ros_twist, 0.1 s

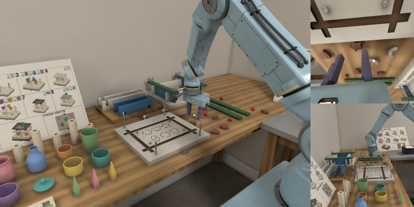R 560 -77 852, 0 1 -100, 99 14 0, 43. Camera -42 525 1251, 75 -53 -39, -58 -82 -1

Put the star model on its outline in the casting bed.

twist: {linear: {x: 0.000, y: 0.000, z: 0.000}, angular: {x: 0.00, y: 0.00, z: 0.00}}
gripper: {position: 0.043}
